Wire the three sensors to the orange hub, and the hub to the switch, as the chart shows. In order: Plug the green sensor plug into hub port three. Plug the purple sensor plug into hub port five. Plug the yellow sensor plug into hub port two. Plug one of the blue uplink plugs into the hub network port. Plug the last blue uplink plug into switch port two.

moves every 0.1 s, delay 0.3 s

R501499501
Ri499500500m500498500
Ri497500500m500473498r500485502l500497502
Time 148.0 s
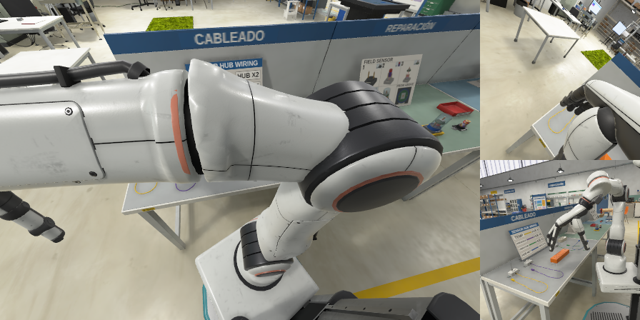C551 R402579293499600500445500583136t521485675i530648677m506649678r482650673l460647646e527526280

Ri494500500m501437479r501441491l502469509
Ri493500499m502423446r502416458l509424494
Rm503444439r503429424l511413454
Rm502477456r501467433l506445433
Rm501495483r501494465l502484452
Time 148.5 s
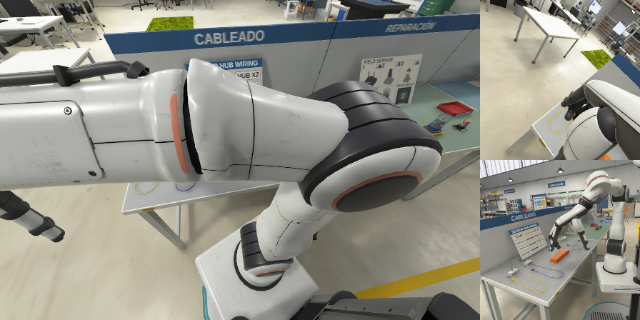C551 R402579293499600500445500583110t521484675i524647677m507585655r483589661l464610655e527526280

Rm500498491r501500492l499503479
Ri499501500m500500494r501501498l501501493
R501496500t500506501i499496500m500500495l501501495
R501490500t500511501i500490500
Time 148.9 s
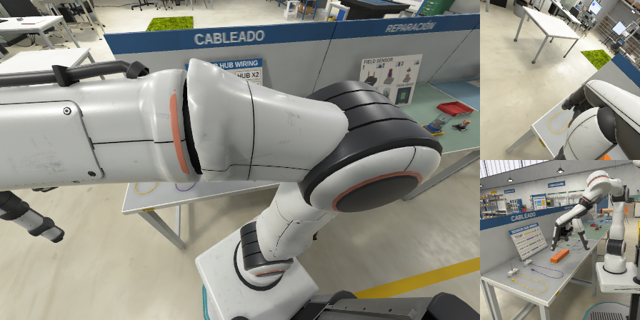C551 R402579293499600500445500583097t521484675i522643678m509562610r485557595l469554590e527526280

R501490501t500513501i500488500
R502496501t500513500i500489500
Rt500512500i500488500
Rt500513500i500488500
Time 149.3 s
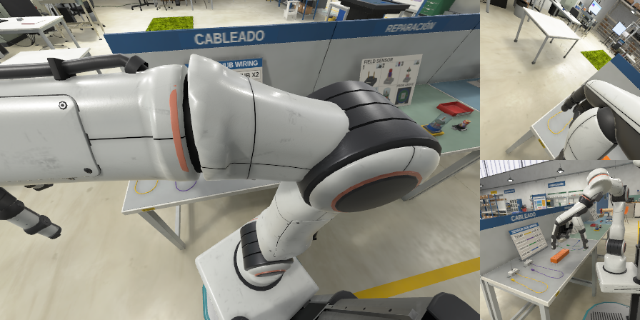C551 R402576293499600500445499583081t522495677i521633678m509562606r486557594l470555585e527526280

Rt500513500i500489500
Rt500512500i500488495
R501499501t500510499i500488489
Rt500509494i501488482
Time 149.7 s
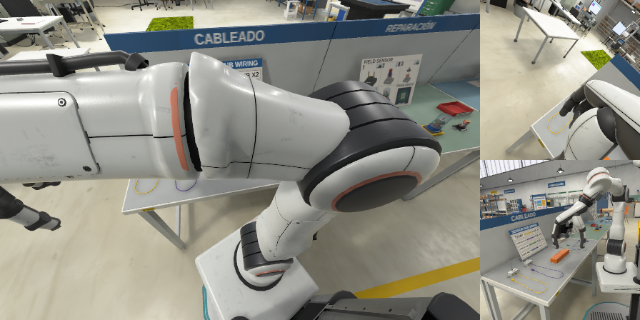C551 R402576293499600500445500583058t522511677i521619678m509562606r486557594l470555585e527526280

R502499501t500510486i502489483
R502499501t500509484i502490490
Rt500503492i502490497
Rt501505491i501494500
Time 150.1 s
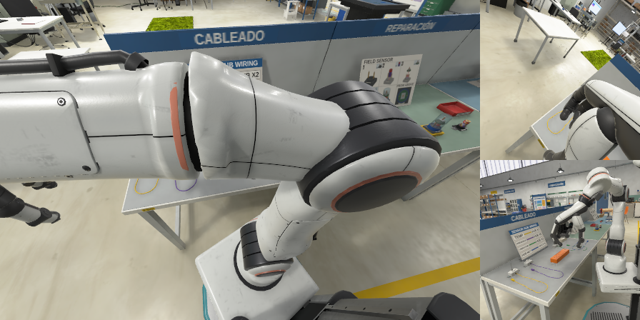C551 R402576293499600500445500583036t522525670i523601660m509562606r486557594l470555585e527526280

Rt502510494i501495500
Rt502511494i500497499
R501499501t501509498
R501499502
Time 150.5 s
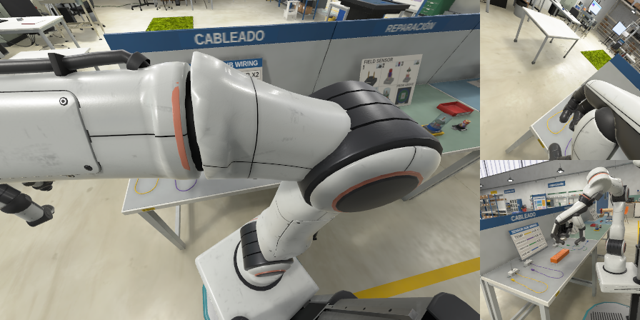C551 R402576293499600500445500583023t523533657i525593657m509562605r486557594l470555585e527526280

R501500504t500502500i500499500
R501501505
R501501507t500501500
R501501509500500499500t501500499i501496499m500500499r500500499l500500499
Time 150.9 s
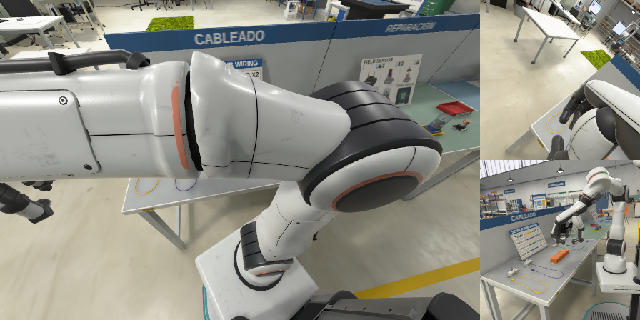C551 R402576294499600500445500583013t524542655i525591656m509562605r486557594l470555585e527526280

R502501511t501500500i500499500m500500501
R502502513t500502499i500498499m501500500
R502502515501499499500t500501500i500501500m500500501l501500500
R502502516i500501500r500500501
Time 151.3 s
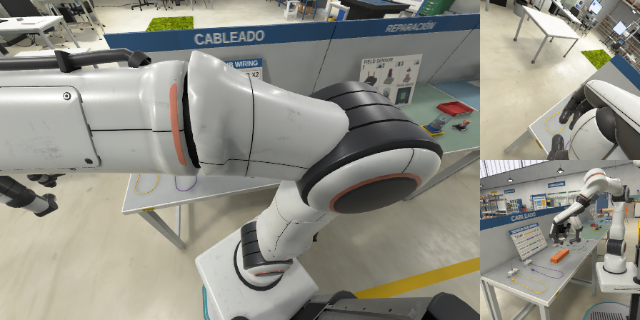C551 R402577297501600500445500583011t525542654i525589656m509562605r486557593l469555584e527526279

R502503517501500499500
R503503519501500499500
R504504522
R504503523501499499500
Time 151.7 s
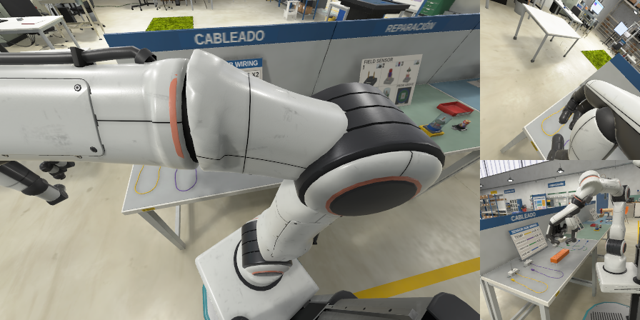C551 R402578304502600501444501583011t524544654i525590656m509562606r486557594l470555584e527526279

R505503525
R505504527501500499500
R507504528501500498500
R508504530
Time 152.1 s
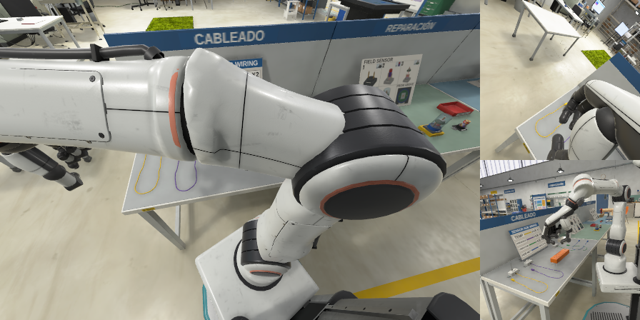C551 R404580314504600502443501582011t524544654i525590656m509562606r486557594l470555585e527526278

R509504530501500499500
R510505531502500499500
R511505534
R513505535502500499500
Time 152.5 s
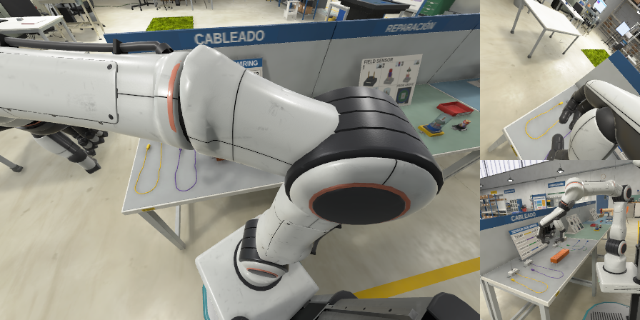C551 R407582327507600502443502582011t524544654i525590656m509562606r486557594l470555585e526526277

R516504536502500499500
R517505537502500499500
R519504537
R521504538503501499500
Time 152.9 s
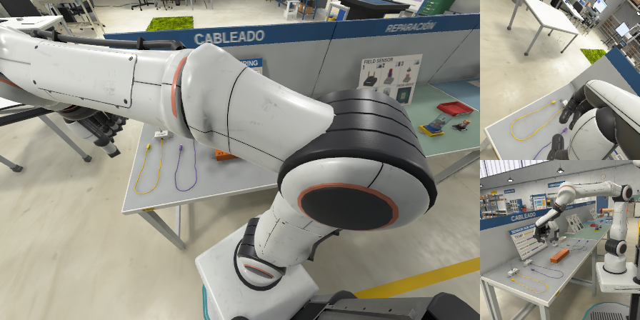C551 R412585342509600504442502582011t524544654i525590656m509562606r486557594l470555585e525526276

R523504539504501499500
R525504538504501499500
R528504539
R530504540504501500500
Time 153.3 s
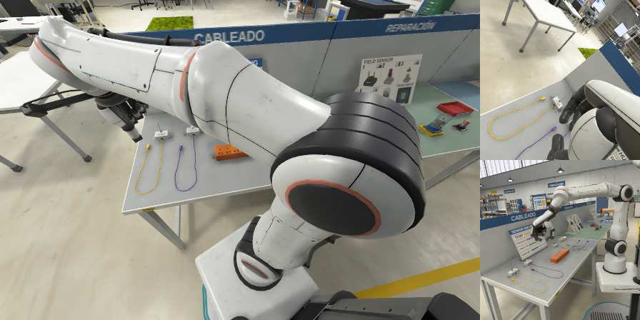C551 R421587359510599506443501582011t524544654i525590656m509562606r486557594l470555585e524526275

R532504540504502499500
R535503539505502499500
R538503539505502499500
R541503538505502498500
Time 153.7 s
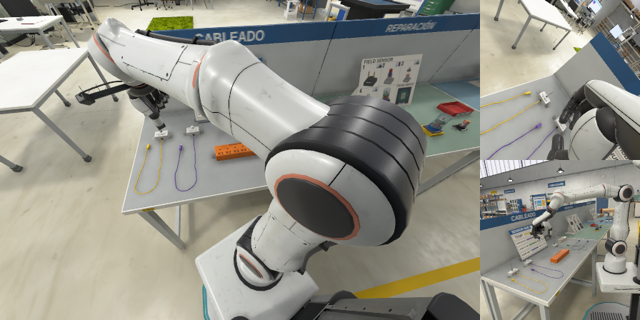C551 R433589377512599510444498583011t524544654i525590656m509562606r486557594l470555585e523526274

R543502537505503498500
R546502536506503498500
R548502533506503498500
R550503532506504498500
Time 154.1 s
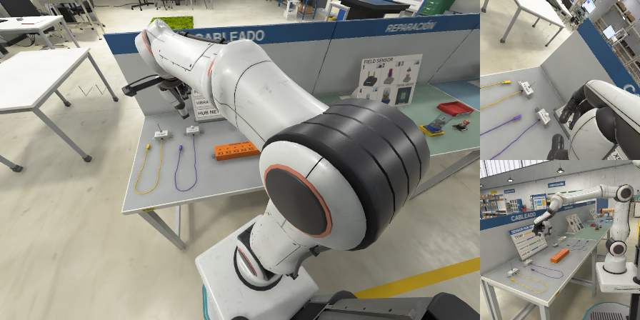C551 R451591394514598515447494584011t524544654i525590656m509562606r486557594l470555585e521526273

R551504532506506498500
R551508534506508500500
R552514539507511503500
R555514545510513502500
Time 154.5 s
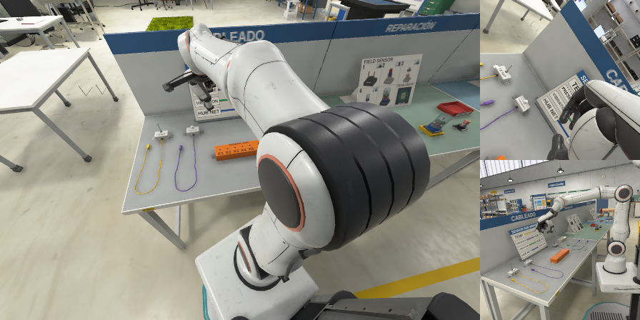C551 R472592409517596522451489587011t524544654i525590656m509562606r486557594l470555585e520526273

R556507545514510498500
R555494542517505492500
R551483536519499485500
R543476529519495482500
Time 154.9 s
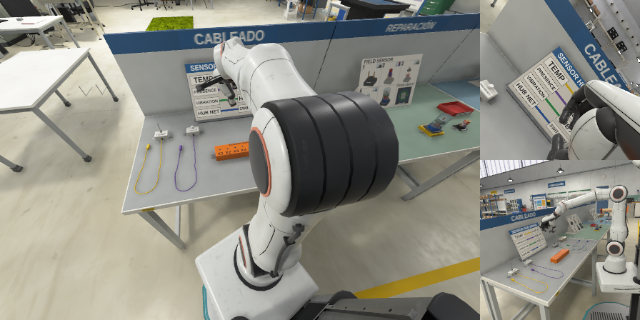C551 R496597429518593531466477591011t524544654i525590656m509562606r486557594l470555585e518525280

R535475522517492481500
R529476518515490481500
R523479514512488482500
R518482509510487483500
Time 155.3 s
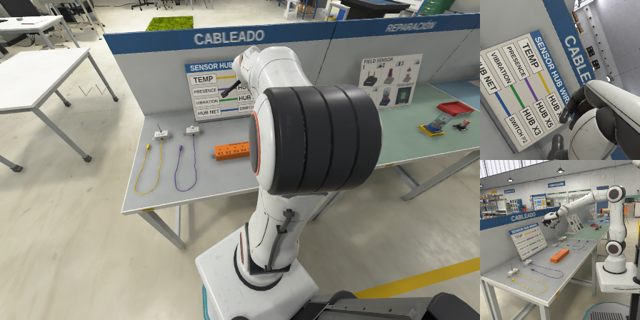C551 R515588444536576555454464581011t524544654i525590656m509562606r486557594l470555585e518525282

R514487505507486484500
R510495502505485484500
R508502500503484485500
R509508498501485486500
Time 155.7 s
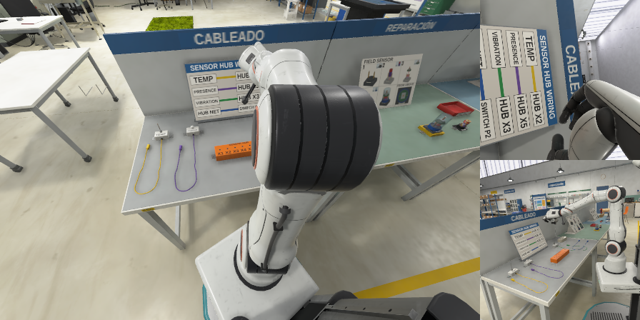C551 R523580449540556572430468564011t524544654i525590656m509562606r486557594l470555585e518525283

R512512498499486487500
R516514499498487489500
R520514500498488491500
R523515501499489493500
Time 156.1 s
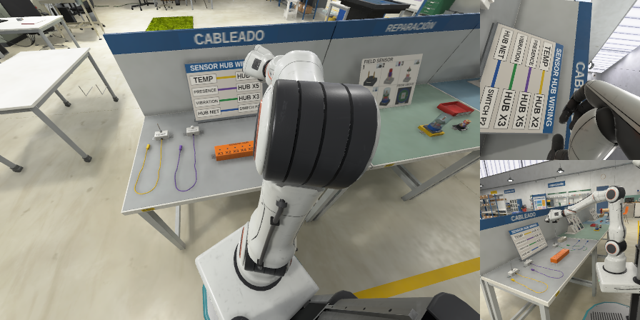C551 R527582449534546582412485545011t524544654i525590656m509562606r486557594l470555585e519526286

R525514501499490494500
R527513500499491494500
R527512499500491495500
R527513497500491495500
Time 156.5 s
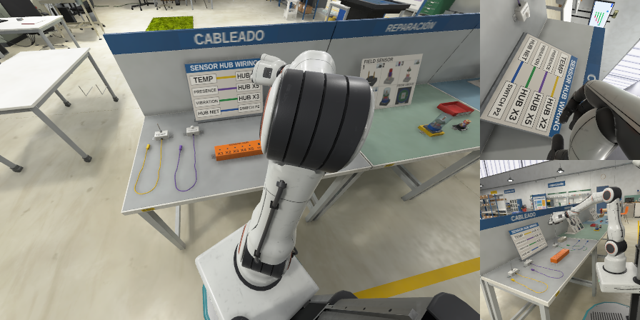C551 R537589449525543587404497529011t524544654i525590656m509562606r486557594l470555585e522527293

R526513495500492495500
R524513493499493496500
R524512492499493497500
R522512491500494497500
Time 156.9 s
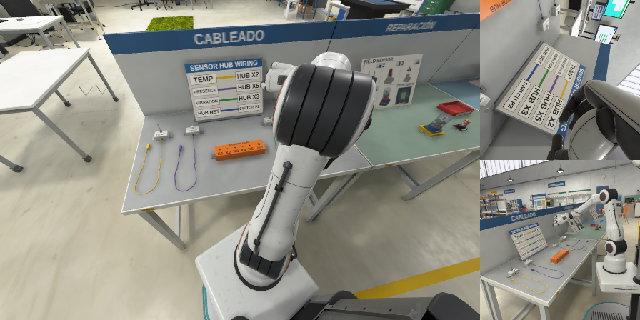C551 R548595448516542590401505515011t524544654i525590656m509562606r486557594l470555585e528529300

R521512490500494497500
R520511489499494497500
R519510489499494497500
R517509489500495498500
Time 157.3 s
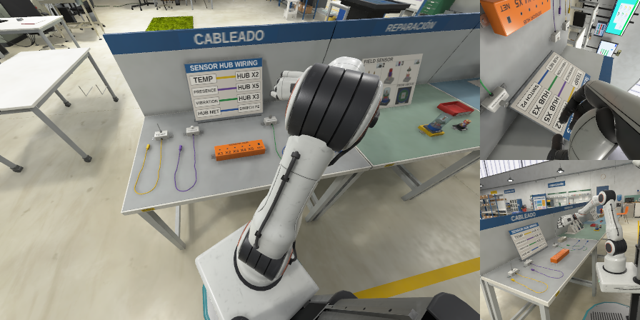C551 R557600444508541591401510504011t524544654i525590656m509562606r486557594l470555585e534531304

R515508490500496498500
R513508490499496498500
R512508490499496498500
R511506491500497499500
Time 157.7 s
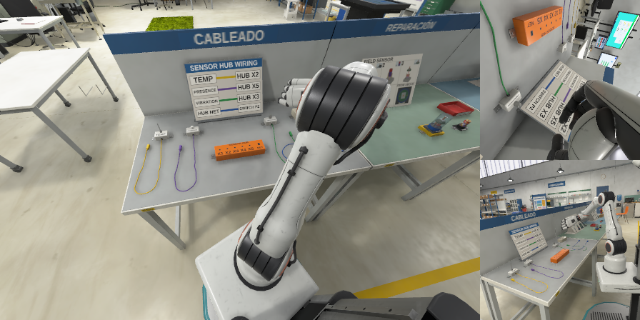C551 R565605439501542591401514495011t524544654i525590656m509562606r486557594l470555585e539533307

R510505491500498499500
R507504493499498499500
R505503494499498499500
R504503495500498499500
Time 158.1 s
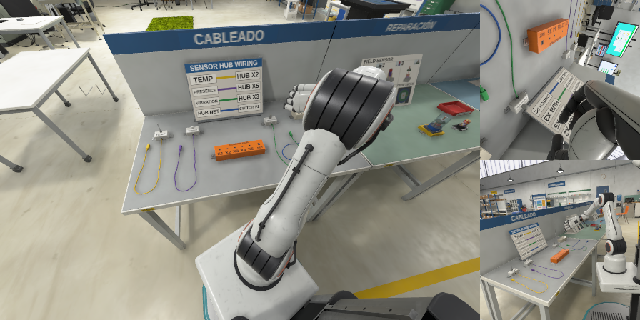C551 R570608435498542591402515490011t524544654i525590656m509562606r486557594l470555585e542534308

R502501496
R501500498
hold
hold
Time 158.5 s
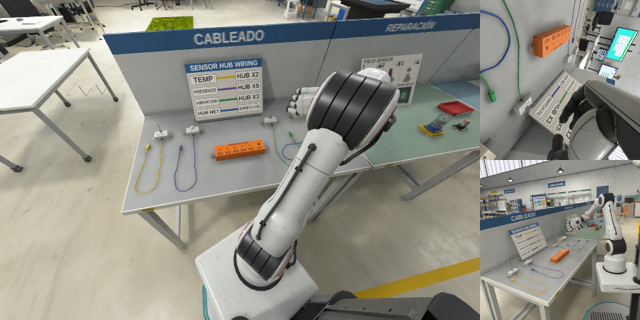C551 R572610433495542590402516487011t524544654i525590656m509562606r486557594l470555585e544535309

hold
hold
hold
R497499498
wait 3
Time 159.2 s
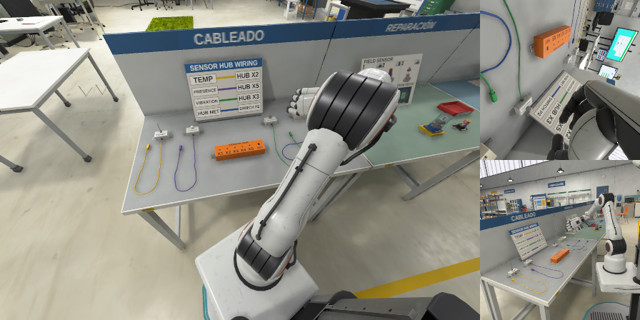C551 R572610433496543590402516487011t524544654i525590656m509562606r486557594l470555585e543535308

R500508500499500501500
R500518500498500502500
R500527501497500503500
R501532502496501503500
R501539502495501504500
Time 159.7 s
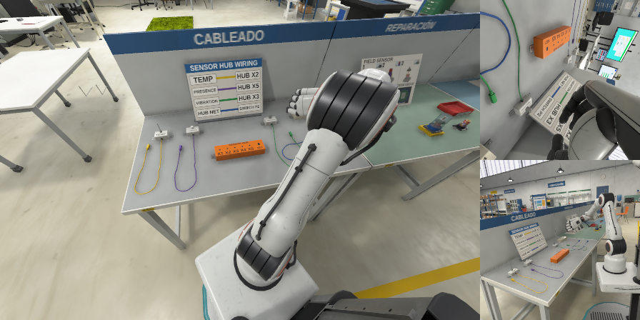C551 R572612433495544590402515487011t524544654i525590656m509562606r486557594l470555585e545536310

R500543502495501504500
R501545502495501504500
R501544502495501504500
R501540502496501504500
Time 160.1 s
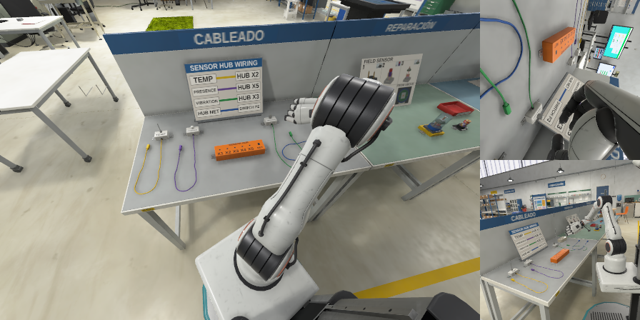C551 R572629434493549587401509487011t524544654i525590656m509562606r486557594l470555585e551542317

R500534501496501503500
R500526500497501502500
R500520499
R500514499
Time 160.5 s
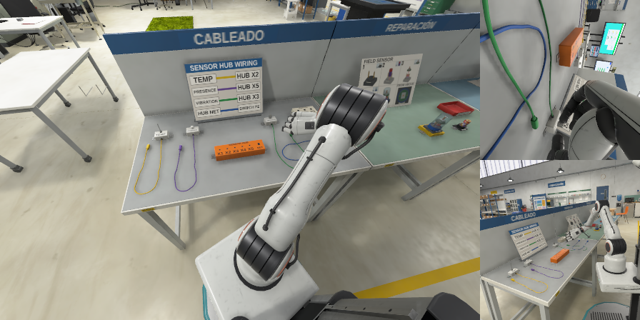C551 R573648435491554583401502488011t524544654i525590656m509562606r486557594l470555585e557550325

R499508499
R499503499
hold
hold
